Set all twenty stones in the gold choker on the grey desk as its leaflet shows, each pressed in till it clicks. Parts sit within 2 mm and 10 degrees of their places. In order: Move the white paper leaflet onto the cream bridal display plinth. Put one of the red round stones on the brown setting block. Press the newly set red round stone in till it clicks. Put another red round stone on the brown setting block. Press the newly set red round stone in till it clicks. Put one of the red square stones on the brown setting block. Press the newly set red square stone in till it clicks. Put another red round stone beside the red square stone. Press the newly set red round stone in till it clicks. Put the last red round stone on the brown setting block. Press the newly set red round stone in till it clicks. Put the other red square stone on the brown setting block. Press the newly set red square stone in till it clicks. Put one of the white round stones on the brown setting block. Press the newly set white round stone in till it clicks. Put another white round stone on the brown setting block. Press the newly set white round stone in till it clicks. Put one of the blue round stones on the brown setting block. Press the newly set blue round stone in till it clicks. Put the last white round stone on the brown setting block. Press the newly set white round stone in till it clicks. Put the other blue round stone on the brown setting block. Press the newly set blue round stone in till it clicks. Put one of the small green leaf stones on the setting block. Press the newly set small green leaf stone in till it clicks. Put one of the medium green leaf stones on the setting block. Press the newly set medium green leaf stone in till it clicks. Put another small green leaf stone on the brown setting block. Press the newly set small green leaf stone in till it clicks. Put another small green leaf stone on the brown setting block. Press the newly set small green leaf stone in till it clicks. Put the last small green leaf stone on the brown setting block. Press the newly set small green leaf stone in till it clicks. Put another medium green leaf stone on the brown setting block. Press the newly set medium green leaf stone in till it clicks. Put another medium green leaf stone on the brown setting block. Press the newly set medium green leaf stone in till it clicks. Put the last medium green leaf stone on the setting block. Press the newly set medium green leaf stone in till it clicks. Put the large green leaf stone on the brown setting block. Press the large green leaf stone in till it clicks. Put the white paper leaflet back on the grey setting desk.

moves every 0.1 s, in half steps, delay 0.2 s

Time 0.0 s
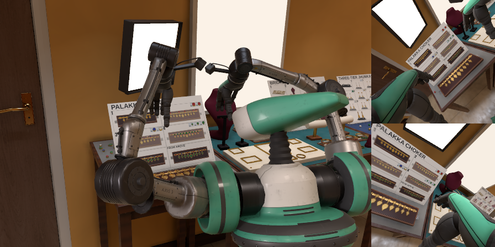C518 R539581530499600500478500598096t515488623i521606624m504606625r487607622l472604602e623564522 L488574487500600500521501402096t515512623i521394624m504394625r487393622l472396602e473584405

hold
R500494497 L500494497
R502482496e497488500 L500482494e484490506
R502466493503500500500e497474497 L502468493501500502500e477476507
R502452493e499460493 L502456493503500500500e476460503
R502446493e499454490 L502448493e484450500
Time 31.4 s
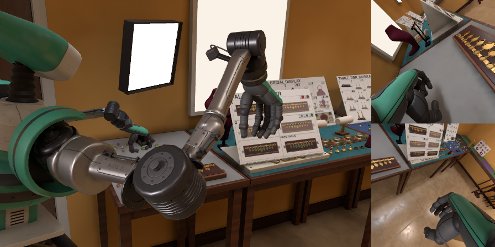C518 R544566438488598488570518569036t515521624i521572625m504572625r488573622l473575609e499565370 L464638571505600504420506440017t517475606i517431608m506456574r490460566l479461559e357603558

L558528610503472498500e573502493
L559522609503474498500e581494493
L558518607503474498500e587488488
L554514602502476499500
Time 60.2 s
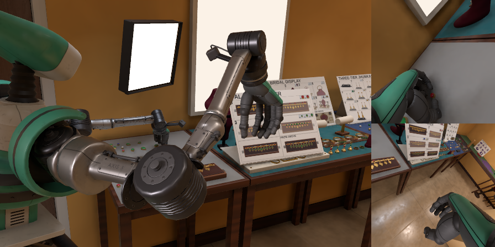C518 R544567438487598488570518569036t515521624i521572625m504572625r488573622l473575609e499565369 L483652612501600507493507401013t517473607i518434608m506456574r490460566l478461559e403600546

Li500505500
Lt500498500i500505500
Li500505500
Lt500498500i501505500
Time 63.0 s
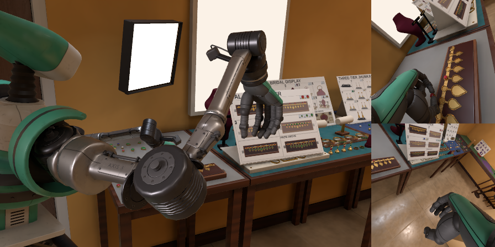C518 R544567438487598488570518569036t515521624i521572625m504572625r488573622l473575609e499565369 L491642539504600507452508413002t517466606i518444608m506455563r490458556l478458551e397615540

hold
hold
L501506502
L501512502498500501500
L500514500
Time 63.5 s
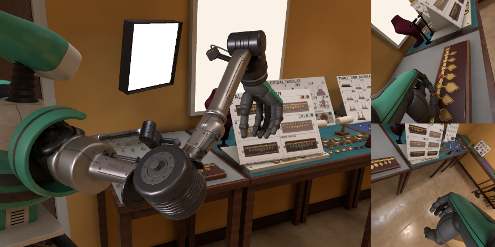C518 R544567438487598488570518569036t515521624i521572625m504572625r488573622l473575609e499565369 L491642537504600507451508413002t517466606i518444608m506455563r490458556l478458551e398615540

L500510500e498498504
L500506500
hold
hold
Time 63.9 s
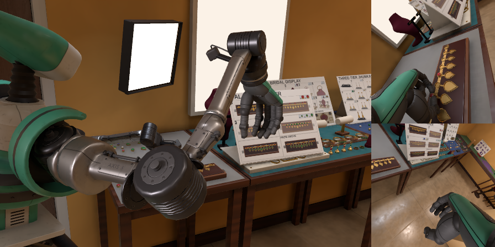C518 R544567438487598488570518569036t515521624i521572625m504572625r488573622l473575609e499565369 L492645537504600506451507413002t517466606i518444608m506455563r490458556l478458551e397615540

hold
Lt500498499i500503498
L500500500500498500500t500499500i500501500
L500498500t500501500i500499500
L500496500t500502500i500498500
L500490500t500503501i500497500
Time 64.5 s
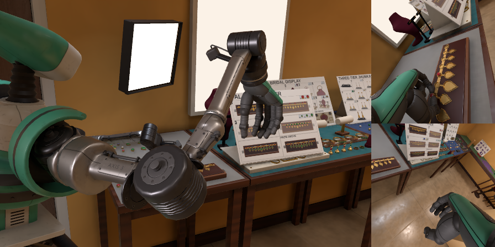C518 R544567438487598488570518569036t515521624i521572625m504572625r488573622l473575609e499565369 L492645537504600506452507413002t517466607i518443609m506455563r490458556l478458551e398615540

L500488500t500503500i500497500
L500486500i499495500m500501503r500501502l500501502
L500488500t500500499m500500506r500501503l500501503
Lm500500506r500502507l501502506
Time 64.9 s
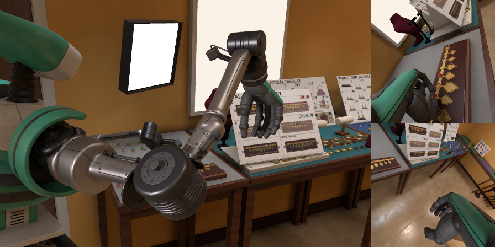C518 R544567438487598488570518569036t515521624i521572625m504572625r488573622l473575609e499565370 L492643537504600506452507412008t517470607i518439608m506455564r490458556l478459551e398615540

Lm500500506l500501504
Li500500499m500501505r500500504l500500502
Lm500501504r500499503l500500502
Lt500497500i500504499m500500503r500500503l501501504
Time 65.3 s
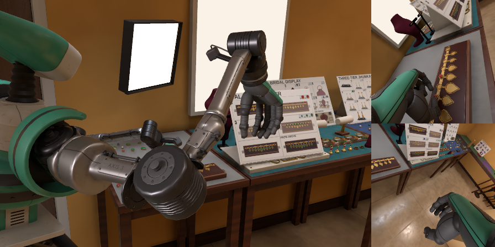C518 R544567438487598488570518569036t515521624i521572625m504572625r488573622l473575609e499565370 L492642537504600506452507413008t517469606i518437608m506456571r490460563l478460556e398615540

Lt500495500i500505500l501501503
L497500500500502500500
Li500505500
L498502501i501505500
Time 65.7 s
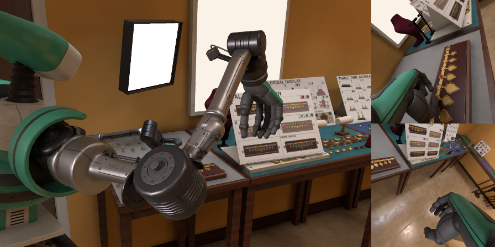C518 R544567438487598488570518569036t515521624i521572625m504572625r488573622l473575609e499565369 L492642537504600506452507413003t517466606i518440608m507456574r490460566l478461559e398615540

L498502501t500499500i501505500
L498502501502500499500t500498500i501505500
L497508500t500497500i500504500
L497514500t500497500
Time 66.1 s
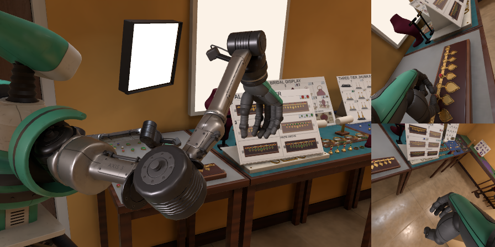C518 R544567438487598488570518569036t515521624i521572625m504572625r488573622l473575609e499565369 L491642537504600506451507413000t517464606i519446608m507456574r490460566l479461559e398615540

L500518500t500496500
L500522500
L498526501t500497501
L498528501
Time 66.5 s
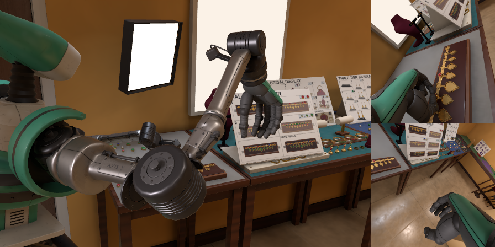C518 R544566438488598488570517569036t515521624i521572625m504572625r488573622l473575609e499565369 L491644537505600507451509413000t517460605i519448607m507456574r490460566l479461559e397616540

hold
hold
L498514504
L498502504
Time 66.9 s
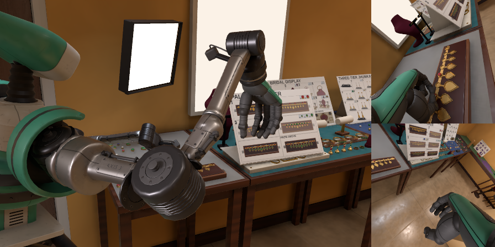C518 R544566437488598488570517569036t515521624i521572625m504572625r488573622l473575609e499565369 L491644537506600507451509413000t517459605i519448607m507456574r490460566l479461559e397616540

L500500503t501500501i500499501
Lt501494497i501506497m500500499r500500499l500500499
Lt503487492i503513492m500500497r500500497l501500497
Lt503483489i504517488
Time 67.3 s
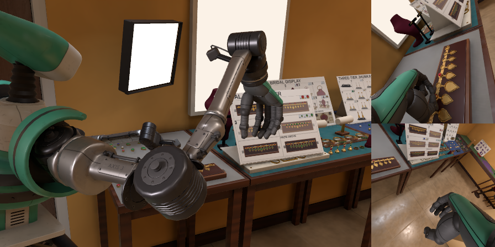C518 R544567438487598488570518569036t515521624i521572625m504572625r488573622l473575609e499565369 L491643537505600507451508413000t517460606i519447608m507456574r490460566l478461559e397616540

Li504516488
L498494501t502490493i502509492
L498488501t501502499i500496498m500501501r500500502l500500502
L495484514500506500500t500511501i498486500m500500502l500500503
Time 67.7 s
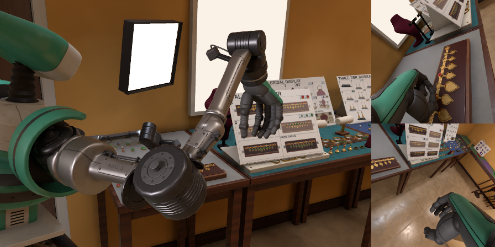C518 R544566438488598488570518569036t515521624i521572625m504572625r488573622l473575609e499565370 L491643537504600507451508413000t517459606i519448608m507456572r490460563l479461557e397616540

L491486527500514500500t500513502i498486501m500500503r500500502
L481490558500524500500t499512502r500500502e452486543
L474496581498534501500i499496500r500500501e429482553
L468500601497542500500t500502500e413480555
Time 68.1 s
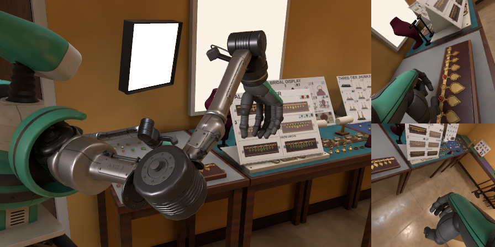C518 R544567438487598488570518569036t515521624i521572625m504572625r488573622l473575609e499565370 L490641541505600507446508416008t517469607i518435608m507456574r490460565l479461559e395615542

L465506608499546498500e411478549
L466516613499548498500
L466524613500548500500
L467530607499544498500
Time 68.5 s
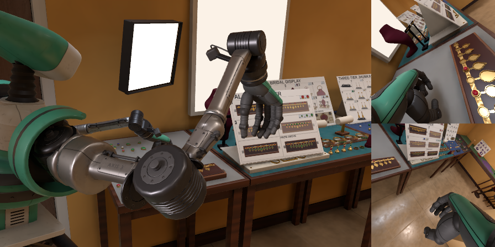C518 R544566438487598488570518569036t515521624i521572625m504572625r488573622l473575609e499565369 L483642561506600505423507436013t517473607i517433608m507456575r490460566l479461559e379611552

L468530596499540498500
L477522571500530497500
L487512545500518497500
L493506521500508500500
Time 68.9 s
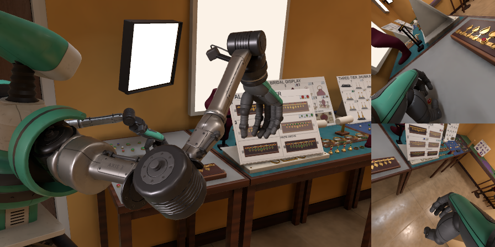C518 R544566438487598488570518569036t515521624i521572625m504572625r488573622l473575609e499565369 L475648583507600503407507464013t517473607i517433608m507456575r490460566l479461559e366606557

hold
L500500500500500500500
hold
L500502500
L499508498500498500500
L499516498
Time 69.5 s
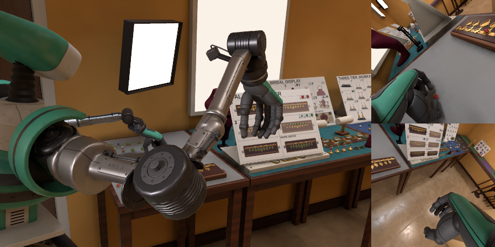C518 R544567438487598488570518569036t515521624i521572625m504572625r488573622l473575609e499565369 L475649586507600503406508467013t517473607i517433608m507456575r490460566l479461559e366606557

L499518498500498500500
L500514500
hold
L500502500
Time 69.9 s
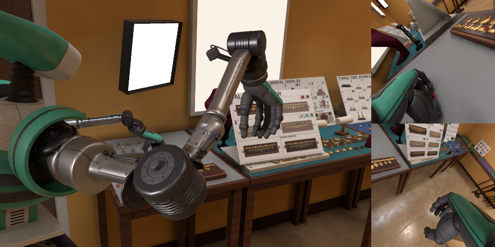C518 R544567438487598488570518569036t515521624i521572625m504572625r488573622l473575609e499565369 L474652586507600503406507466013t517473607i517433608m507456575r490460566l479461559e366607556

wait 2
Lt500495499i500505500
hold
Lt500495500
Lt500498500i500505500
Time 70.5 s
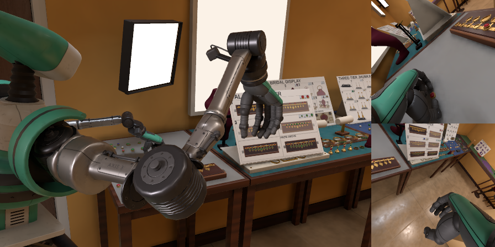C518 R544567438487598488570518569036t515521624i521572625m504572625r488573622l473575609e499565369 L474652586507600503406508466012t517472607i517434608m507456575r490460566l479461559e366607556

Li500505500
Lt500499500i501505500
Lt500498500i501505500
Lt500500499i500501499m500500499
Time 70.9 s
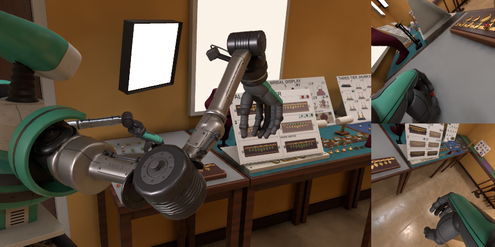C518 R544567438487598488570518569036t515521624i521572625m504572625r488573622l473575609e499565369 L474653586507600503406508466004t517467606i518441608m507456575r490460566l479461559e366607556

Lt501498498i501503498m500500497r500500498l500500498
Lt501496497i501503497r500500497l501500497
L500492500t501495498i501504498m500500497
L500480500i500505498m500500497r500500497l501499497
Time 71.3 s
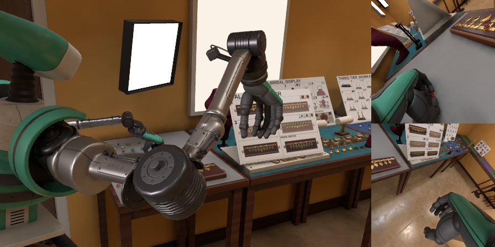C518 R544567438487598488570518569036t515521624i521572625m504572625r488573622l473575609e499565369 L474653586507600503406508466003t517467606i519442608m507456573r490460566l479461559e366607556

L506470495m500500497r500500497
L517470489m500500497l500500498
L540474476500498500500m500500497r500500497l500500498
L565482462e561494493
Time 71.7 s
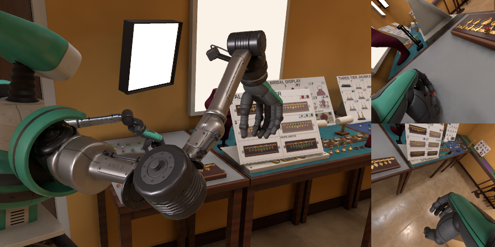C518 R544566438487598488570518569036t515521624i521572625m504572625r488573622l473575609e499565369 L475649585507600503406508466002t518466606i518442608m507456569r490460561l479460555e367606557

L587482450500496500500t500496498m500500497r500499497l500499498
L600480442
L604478439502496499500m500500497r500499498l500499498
L606480438502496499500
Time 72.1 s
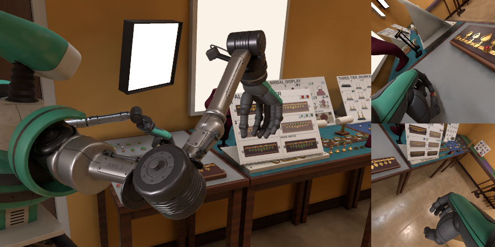C518 R544566438488598488570518569036t515521624i521572625m504572625r488573622l473575609e499565369 L490644578507600503407507464002t518466606i518442608m507456566r490460558l479460553e383605554

L607486439502496499500
L606494438502496499500m500499499r500499499l500499499
L601502441502496499500
L597506445502496499500e597454422
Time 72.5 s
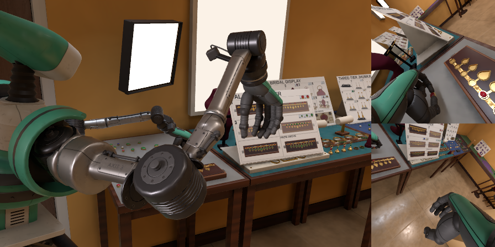C518 R544566438488598488570518569036t515521624i521572625m504572625r488573622l473575609e499565369 L512641566507600503408507462002t518466606i518442608m507456563r490459557l478459551e405601545

L578506454502496499500r499498499e582448426
L554502468e557454440
L529500485e533472461
L510500497
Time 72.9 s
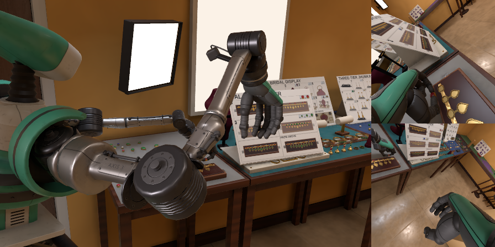C518 R544567438488598488570518569036t515521624i521572625m504572625r488573622l473575609e499565369 L529642557506600503409507460003t518466606i518442608m507455563r490458556l478458551e419593533

hold
hold
hold
L500506500
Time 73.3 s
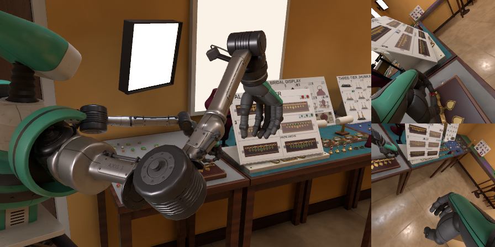C518 R544567438487598488570518569036t515521624i521572625m504572625r488573622l473575609e499565369 L533642555507600504409508460003t518466606i518442608m507455563r490457556l478458550e424590529

L500512500500502500500
L500514500
L500512500e503494498
hold
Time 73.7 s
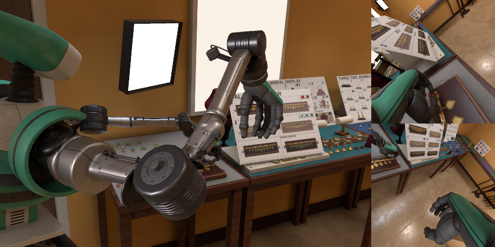C518 R544567438487598488570518569036t515521624i521572625m504572625r488573622l473575609e499565369 L533644555507600504409508460003t518466606i518442608m507455563r490457556l478458550e424590528

hold
hold
hold
L500500500500498500500t500498499i501503499
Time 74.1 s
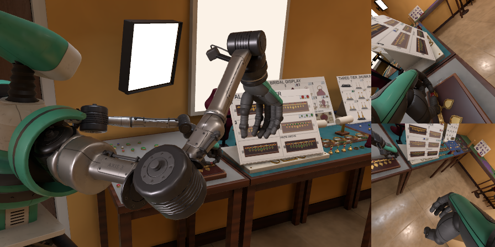C518 R544567438487598488570518569036t515521624i521572625m504572625r488573622l473575609e499565369 L533645555507600504409508460003t518466606i518442608m507455563r490457556l478458550e424589528

L500498500500496500500t500500499i500501500
Lt500501500i500499500
L500496500t500502500i500498500
L500492500t500503501i500497500e499490508
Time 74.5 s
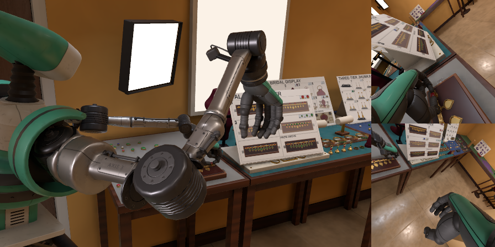C518 R544567438487598488570518569036t515521624i521572625m504572625r488573622l473575609e499565369 L533645555507600504409508459004t518467606i518442609m507455563r490457556l478458550e424589528

L500486500t500504501i499497500e499486511
L498486501t500502500i499496500m500501502r500501502l500501501e499488508
L498488501t500500499m500501506r500502504l500501503e498492504
Li500498499r501504505l501502506
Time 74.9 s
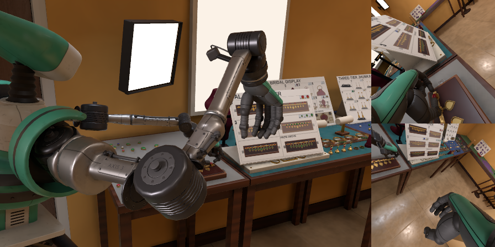C518 R544566438487598488570518569036t515521624i521572625m504572625r488573622l473575609e499565369 L533643555507600504409508459009t518471607i518438608m507455563r490457556l478458551e424587529

Lt500499500m500500506r500502506l501501504
Lm499500506
Ll500500502
Lt500497500i500503500m500500503r500500504l500501504
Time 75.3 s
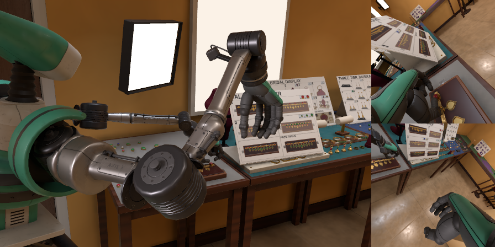C518 R544567438487598488570518569036t515521624i521572625m504572625r488573622l473575609e499565369 L533642555507600504409508459009t518470606i518436608m507456570r490460562l478460556e424587529

L499498498500502500500t500495500i501505500r500500503
L500500500m500500501
L498502501500502500500i501505500
Li500505500l501500500e500494503
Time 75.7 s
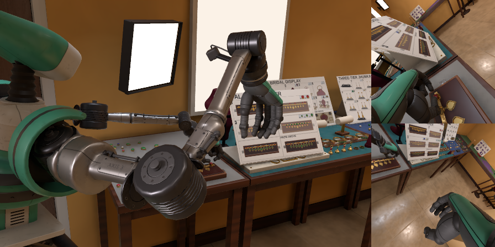C518 R544567438487598488570518569036t515521624i521572625m504572625r488573622l473575609e499565369 L533642555507600504409508460004t518466607i518439608m506456574r490460566l478461559e424587529

Lt500499500i500505500
L498500501t500498500i500505500
L498510501t500497500i501505500
L500516500t500497500
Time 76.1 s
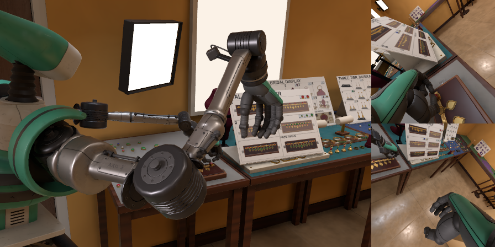C518 R544567438487598488570518569036t515521624i521572625m504572625r488573622l473575609e499565369 L533643555507600504409508460000t518464607i519445608m506457574r490460566l479461560e424586530

L500518500t499496500
L499522498498500501500t500497500
L498526501
L500528503t501498501
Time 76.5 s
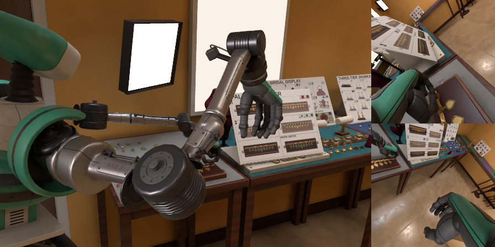C518 R544566438488598488570517569036t515521624i521572625m504572625r488573622l473575609e499565369 L533644555507600504409508460000t517460605i520449607m506456574r490460566l479461560e424587529

hold
hold
L498514501
L498502501
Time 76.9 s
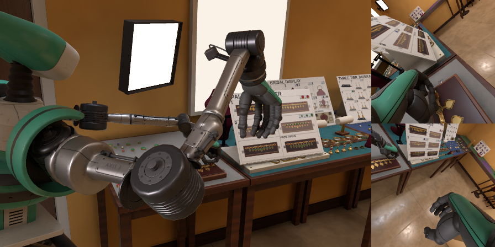C518 R543566437488598488570517569036t515521624i521572625m504572625r488573622l473575609e499565369 L533644555508600504409508460000t517460605i520449607m506456574r490460566l479461560e425587527

L498500501t500498501
Lt501498499i500503499
L498502501t502491494i502509494m500500497r500499498l500500498
Lt503484490i503515489r500500497
